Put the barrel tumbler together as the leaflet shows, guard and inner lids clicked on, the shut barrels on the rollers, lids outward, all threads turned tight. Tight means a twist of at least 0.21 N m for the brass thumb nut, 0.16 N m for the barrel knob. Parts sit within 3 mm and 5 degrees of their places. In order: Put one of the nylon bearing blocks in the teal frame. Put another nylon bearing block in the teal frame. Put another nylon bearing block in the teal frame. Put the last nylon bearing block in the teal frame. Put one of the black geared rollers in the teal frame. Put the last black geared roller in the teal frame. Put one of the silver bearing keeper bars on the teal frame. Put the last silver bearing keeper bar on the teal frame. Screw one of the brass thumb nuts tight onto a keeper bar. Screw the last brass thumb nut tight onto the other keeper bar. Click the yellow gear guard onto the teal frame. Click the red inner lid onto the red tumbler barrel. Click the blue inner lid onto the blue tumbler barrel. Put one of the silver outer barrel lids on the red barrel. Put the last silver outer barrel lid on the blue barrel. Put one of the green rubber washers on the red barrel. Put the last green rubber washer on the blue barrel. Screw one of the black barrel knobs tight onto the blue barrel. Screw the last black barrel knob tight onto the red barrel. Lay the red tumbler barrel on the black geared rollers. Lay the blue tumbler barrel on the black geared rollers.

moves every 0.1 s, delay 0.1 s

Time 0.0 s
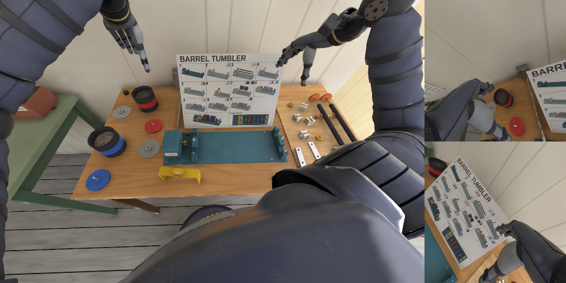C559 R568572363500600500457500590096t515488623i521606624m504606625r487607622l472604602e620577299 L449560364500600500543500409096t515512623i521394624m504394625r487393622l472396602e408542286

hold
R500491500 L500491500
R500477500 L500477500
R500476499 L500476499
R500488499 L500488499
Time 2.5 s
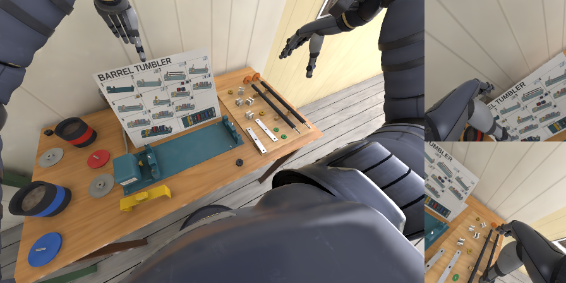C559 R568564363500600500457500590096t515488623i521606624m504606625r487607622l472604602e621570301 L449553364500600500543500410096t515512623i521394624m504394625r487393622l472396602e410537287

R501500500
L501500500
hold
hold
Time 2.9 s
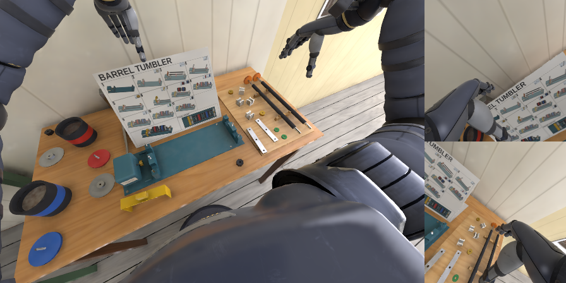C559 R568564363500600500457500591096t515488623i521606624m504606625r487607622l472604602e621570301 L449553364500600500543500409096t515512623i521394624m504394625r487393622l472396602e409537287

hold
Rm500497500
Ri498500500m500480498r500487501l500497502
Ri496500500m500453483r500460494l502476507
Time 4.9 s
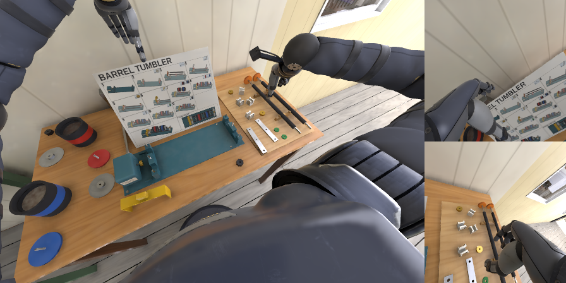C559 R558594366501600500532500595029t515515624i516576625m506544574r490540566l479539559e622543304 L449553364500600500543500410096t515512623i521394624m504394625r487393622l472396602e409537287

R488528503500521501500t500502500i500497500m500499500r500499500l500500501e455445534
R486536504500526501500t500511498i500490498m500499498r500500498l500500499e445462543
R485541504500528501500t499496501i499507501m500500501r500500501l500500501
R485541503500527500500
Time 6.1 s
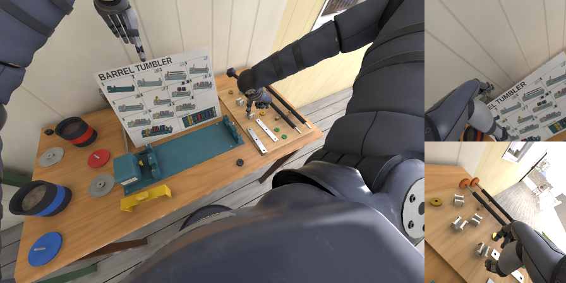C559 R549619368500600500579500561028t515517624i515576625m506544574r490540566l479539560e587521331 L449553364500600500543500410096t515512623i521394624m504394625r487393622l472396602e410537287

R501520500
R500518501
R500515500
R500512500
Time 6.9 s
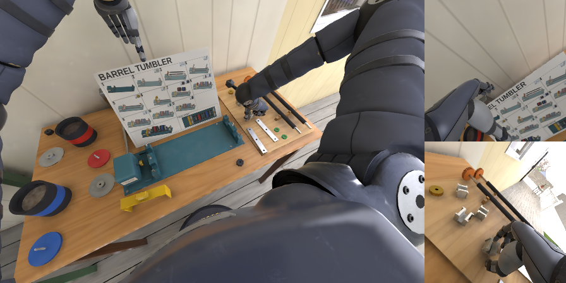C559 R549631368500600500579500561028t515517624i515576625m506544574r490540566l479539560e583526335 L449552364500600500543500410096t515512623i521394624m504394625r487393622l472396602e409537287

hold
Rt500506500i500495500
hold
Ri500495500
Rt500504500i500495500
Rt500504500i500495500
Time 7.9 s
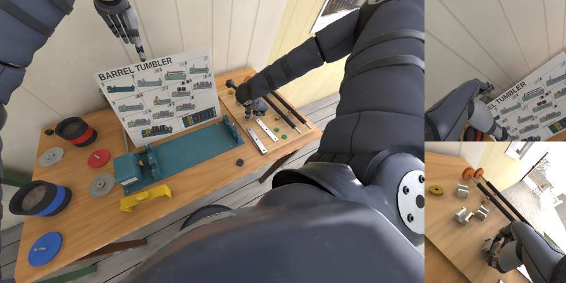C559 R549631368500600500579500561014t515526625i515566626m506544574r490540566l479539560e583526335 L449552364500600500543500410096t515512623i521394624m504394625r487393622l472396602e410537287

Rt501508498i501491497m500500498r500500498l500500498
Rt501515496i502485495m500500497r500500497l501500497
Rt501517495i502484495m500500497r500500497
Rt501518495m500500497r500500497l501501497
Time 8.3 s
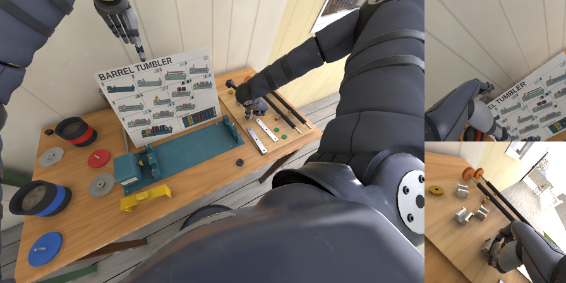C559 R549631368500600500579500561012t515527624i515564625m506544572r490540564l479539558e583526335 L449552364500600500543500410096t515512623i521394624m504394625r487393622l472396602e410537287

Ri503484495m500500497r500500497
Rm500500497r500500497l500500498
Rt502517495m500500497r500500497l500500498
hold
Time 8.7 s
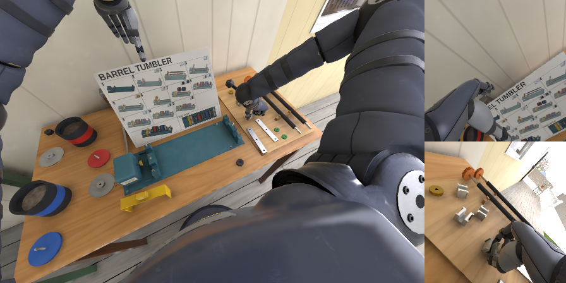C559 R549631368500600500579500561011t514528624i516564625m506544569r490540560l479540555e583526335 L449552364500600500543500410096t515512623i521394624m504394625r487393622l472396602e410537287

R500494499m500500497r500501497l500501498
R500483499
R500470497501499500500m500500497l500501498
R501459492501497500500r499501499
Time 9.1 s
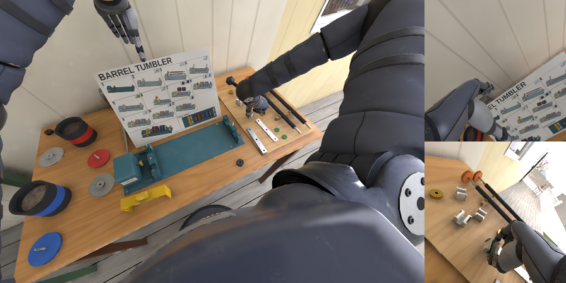C559 R549626368500600500579500561011t515528624i516565625m507544565r490541557l479541552e585525334 L449553364500600500543500410096t515512623i521394624m504394625r487393622l472396602e410537287

R501453488500494500500
R500451487500492500500m500501498r500501499l500501499
R499451487501488500500
R498451486501483500500
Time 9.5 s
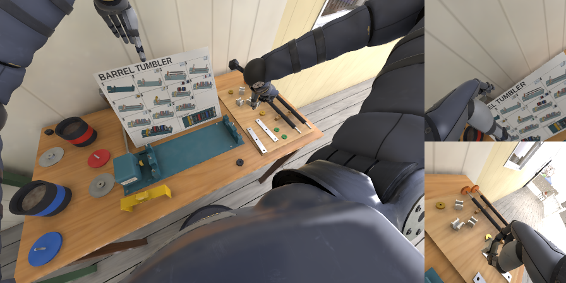C559 R550605363500600501573499569012t515528624i516565625m507545563r490542556l478542551e594516324 L449552364500600500543500409096t515512623i521394624m504394625r487393622l472396602e409537287

R496452486502478499500t503516495r499501499
R494455486502472499500
R492461487502469500500
R491467489502468500500
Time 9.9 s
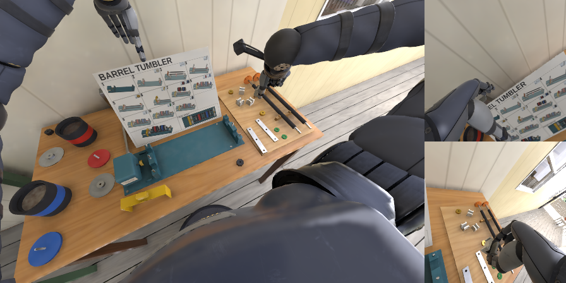C559 R547585357499600504543497590012t516528624i516565625m507545562r490543556l478542551e609515310 L449552364500600500543500409096t515512623i521394624m504394625r487393622l472396602e410537287

R491474491502468501500
R491481493502468501500e525570492
R490486494502468501500e513592505
R490490495502469501500e498591511
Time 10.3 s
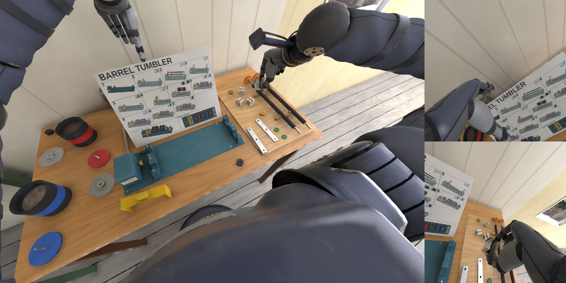C559 R543574353495600506495494600012t516528624i516565625m507545562r489543556l478542551e623536301 L449553364500600500543500410096t515512623i521394624m504394625r487393622l472396602e409537287

R491493496502471501500e489569509
R490495496501470501500
R489497496501468502500
R489499497501468502500
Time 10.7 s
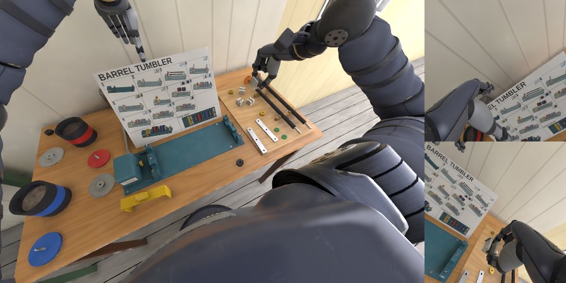C559 R539571351490599505452491587012t516528624i516565625m507545562r489543556l478542551e620567305 L449553364500600500543500410096t515512623i521394624m504394625r487393622l472396602e410537287

R490503498501468502500
R489506500501467503500
R488510501500467503500
R488512501500468503500
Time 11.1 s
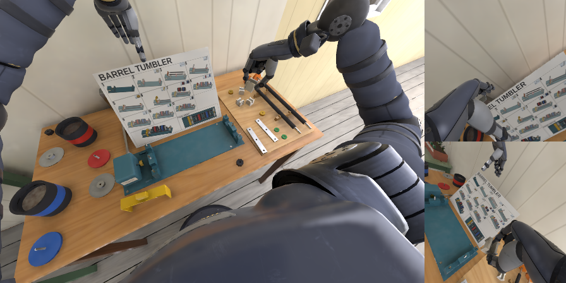C559 R533573350485599500416487553012t516528624i516565625m507545562r489543556l478542551e617575306 L449553364500600500543500410096t515512623i521394624m504394625r487393622l472396602e409537287

R488516502500468503500
R487521504499468502500e479515519
R487527505499468502500
R486535507499468502500e472519520
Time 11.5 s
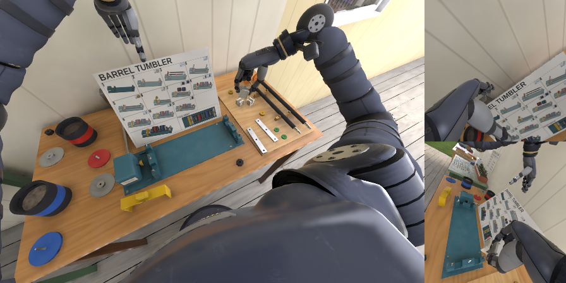C559 R528581351484598491402485508012t516528624i516565625m507545562r489543556l478542551e611579312 L449553364500600500543500410096t515512623i521394624m504394625r487393622l472396602e409537287

R486542509499471502500e470519518
R487545510499476502500t501516496e470520514
R489548511499481501500
R492549512500488500500
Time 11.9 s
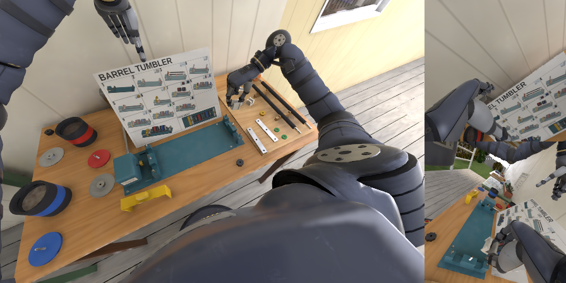C559 R522600355486597482407481469012t516528624i516564625m507545562r489543556l478542551e598588319 L449553364500600500543500410096t515512623i521394624m504394625r487393622l472396602e410537287

R495544511501493500500
R497531508
R498517505500499500500
R499507502500499500500
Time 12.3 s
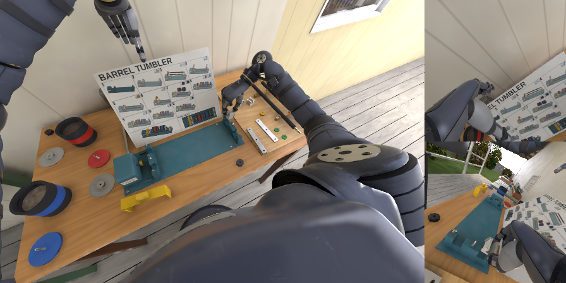C559 R520617359488597481410481460012t516528624i516564625m507545562r489543556l478542551e591594320 L449553364500600500543500410096t515512623i521394624m504394625r487393622l472396602e409537287

hold
R500500500
hold
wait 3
R501504499
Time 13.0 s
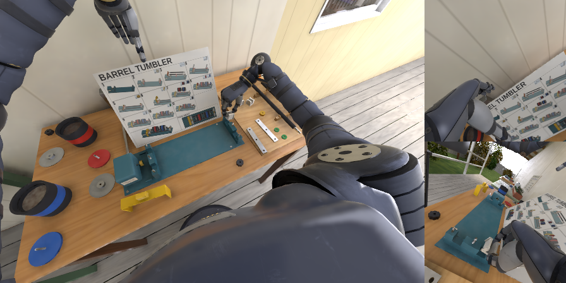C559 R520618360488597481411481459012t516528624i516564625m507545562r489543556l478542551e590595321 L449553364500600500543500410096t515512623i521394624m504394625r487393622l472396602e409537287

R501508498
R501507498
R500505499
R499503501
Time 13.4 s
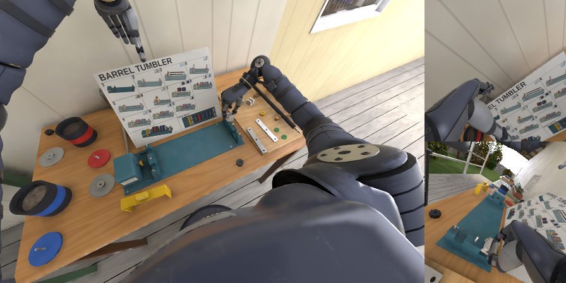C559 R520620359488597481411481459012t516528624i516564625m507545562r489543556l478542551e590595320 L449553364500600500543500410096t515512623i521394624m504394625r487393622l472396602e409537287

hold
R501500499505501503500
R502500497511502505500
R502500497509501504500
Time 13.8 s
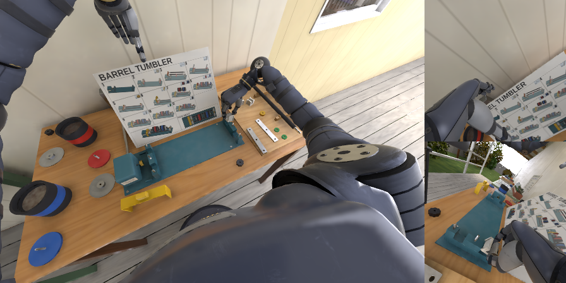C559 R520621359486598484411481459012t516528624i516564625m507545562r489543556l478542551e591596318 L449553364500600500543500410096t515512623i521394624m504394625r487393622l472396602e410537287

R500500498
R498501499
R496501498500500499500
R495501498502500495500
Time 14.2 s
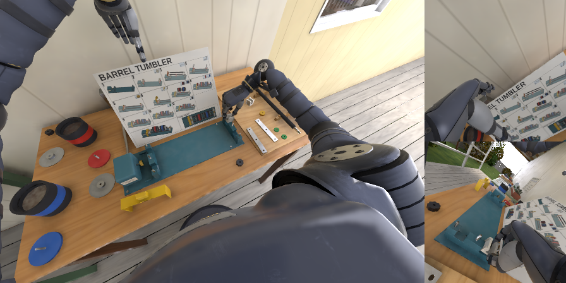C559 R520621359483598492411481458012t516528624i516564625m507545562r489543556l478542551e594596316 L449553364500600500543500410096t515512623i521394624m504394625r487393622l472396602e409537287

R496500498504500491500
R496501498505500489500
R496502498505500489500
R497503499t501517495
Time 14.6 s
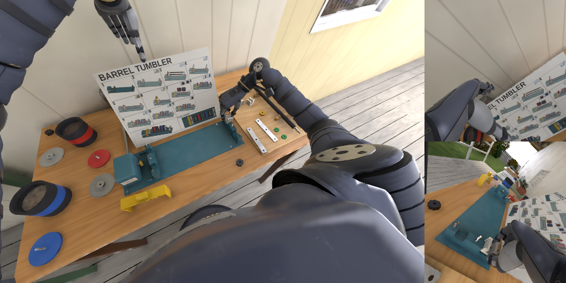C559 R519622358494600497410493458012t516527624i516564625m507545562r489543556l478542551e593595318 L449553364500600500543500410096t515512623i521394624m504394625r487393622l472396602e409537287

R500504499501500498500
R501506499
R501508500
R501508500
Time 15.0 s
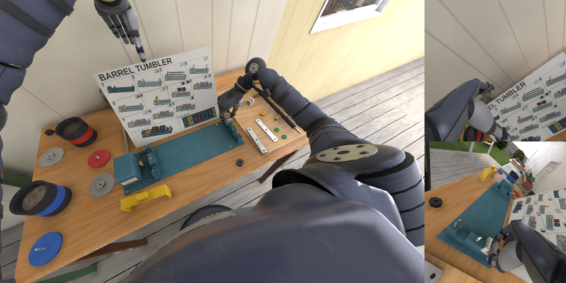C559 R519624358500600499409500457012t515527624i516564625m507545562r489543556l478542551e593595318 L449553364500600500543500410096t515512623i521394624m504394625r487393622l472396602e409537287

R500507500
R500504500
hold
hold
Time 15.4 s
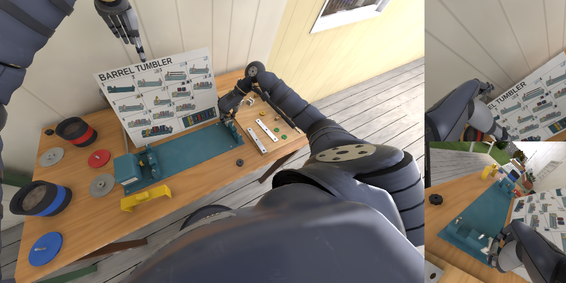C559 R519626358500600499410500457012t515527624i516564625m507545562r489543556l478542551e593596318 L449553364500600500543500410096t515512623i521394624m504394625r487393622l472396602e409537287

hold
Rt501509498i501492498
Rt499500500i500499500
R500500500t500498500i500501500
Rt500497500i500503500
Rt500497500i500504500
Rt500493500i500508500m500499503r500499502l500499501
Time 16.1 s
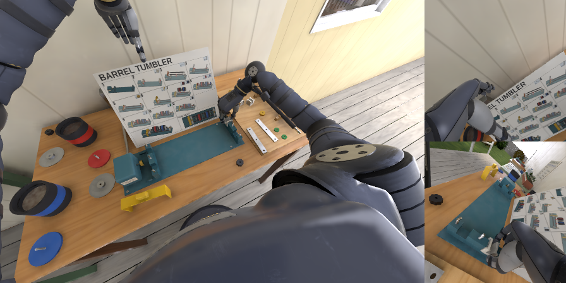C559 R519626358500600499410500457016t515524624i516567625m507545562r489543556l478542551e593596318 L449553364500600500543500410096t515512623i521394624m504394625r487393622l472396602e409537287

Rt500493500i499508500m500499506r500498506l501497503
Rr500499504l500499504
Rm500500506r500499503l501499503
R500500500i500501500m500500506r500500505l501499505
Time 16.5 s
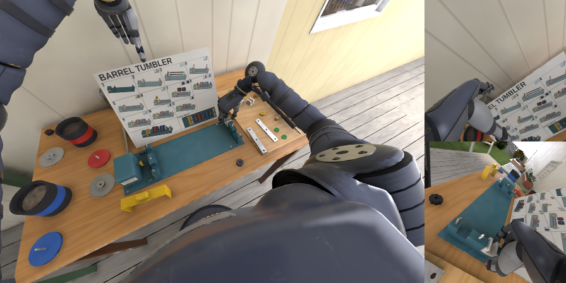C559 R519626358500600499410500457027t515518624i515575625m507544568r490541560l478540554e593596318 L449553364500600500543500410096t515512623i521394624m504394625r487393622l472396602e409537287

Ri500501500m500500505
Rr500500504l500500504
R500500500m499500503
R500500500l500500501
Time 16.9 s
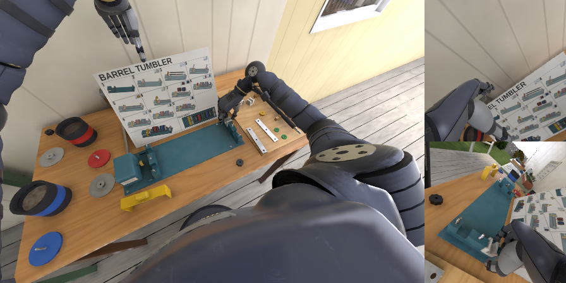C559 R519626358500600499409500457028t515517624i515576625m507544573r490540565l478539559e593596318 L449553364500600500543500410096t515512623i521394624m504394625r487393622l472396602e409537287

R500496500m500500503
R500489500
R500478500m500500501
R500468500m500500499
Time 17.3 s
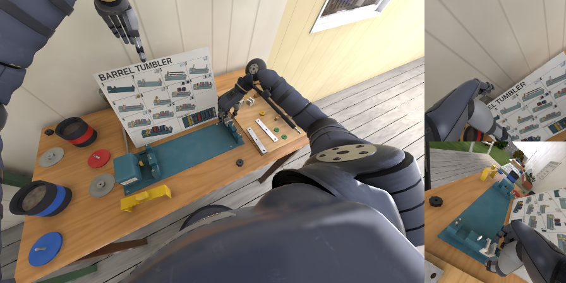C559 R519623358500600499409500458028t515517624i515576625m506543575r490540566l478539560e593595318 L449553364500600500543500410096t515512623i521394624m504394625r487393622l472396602e409537287

R500461500
R500457499
R500465499
R500484500
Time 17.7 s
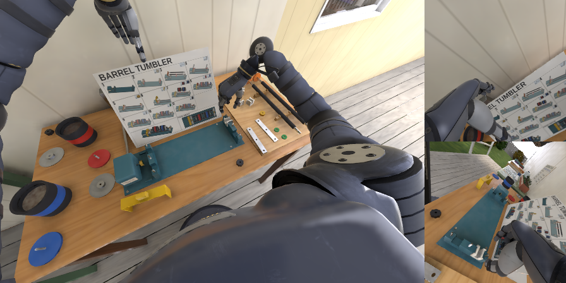C559 R519606358500600500410500457028t515517624i515576625m506543574r490540566l478539560e592590322 L449553364500600500543500410096t515512623i521394624m504394625r487393622l472396602e409537287

R500497500
hold
hold
B500500505
B500500519
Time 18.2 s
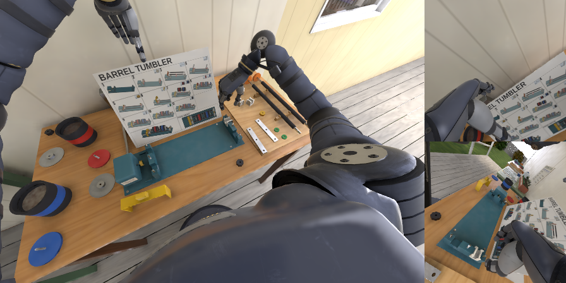C559 R519604358500600499409500457028t515517624i515576625m506543574r490540566l478539560e592588324 L449553364500600500543500410096t515512623i521394624m504394625r487393622l472396602e409537287

R499500500 B500500535
R497499500 L497500499 B500500542
B500500537
R499500499 B500500521
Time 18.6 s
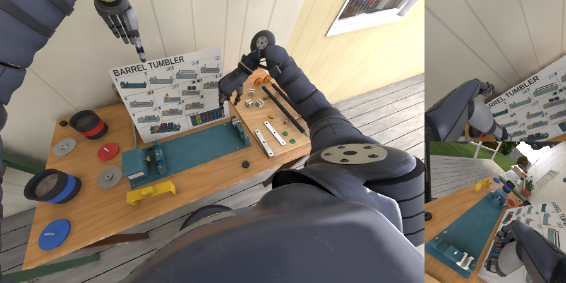C559 R519604358500600499410500457028t515517624i515576625m506543574r490540566l478539560e591588324 L449553364500600500543500410096t515512623i521394624m504394625r487393622l472396602e409537287

hold
R504501500 L505499501
hold
L499500500
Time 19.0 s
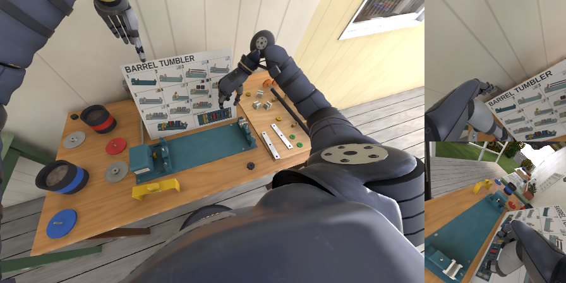C559 R519604358500600499409500457028t515517624i515576625m506543574r490540566l478539560e591588324 L449553364500600500542500409096t515512623i521394624m504394625r487393622l472396602e409537287

hold
hold
hold
R513492514500506500500
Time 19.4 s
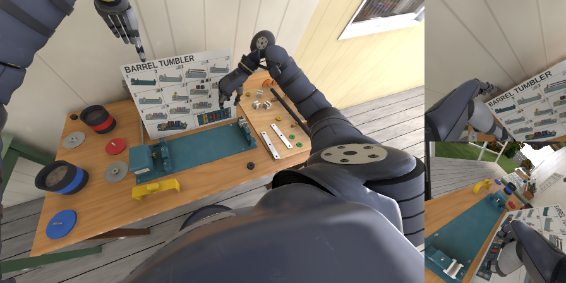C559 R519604358500600499409500457028t515517624i515576625m506543574r490540566l478539560e592588324 L449553364500600500543500410096t515512623i521394624m504394625r487393622l472396602e410537287

R525484528500511500500
R532486534500514500500
R533493536500515500500
R534498537501515500500
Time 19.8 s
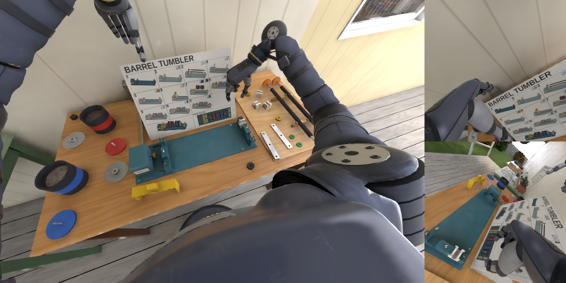C559 R528599368500600499404500470028t515517624i515576625m506543574r490540566l478539560e595584324 L449553364500600500543500410096t515512623i521394624m504394625r487393622l472396602e410537287

R534501537501515500500
R533504536500515500500
R533506536500516499500
R533508536501515499500
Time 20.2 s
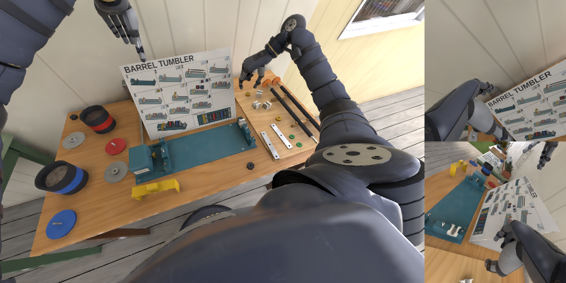C559 R543600384499600499400499493028t515517624i515576625m506543574r490540566l478539560e597581324 L449553364500600500543500410096t515512623i521394624m504394625r487393622l472396602e409537287

R532511536501515499500
R531516535501514500500
R529522533501513500500
R525529529501512499500
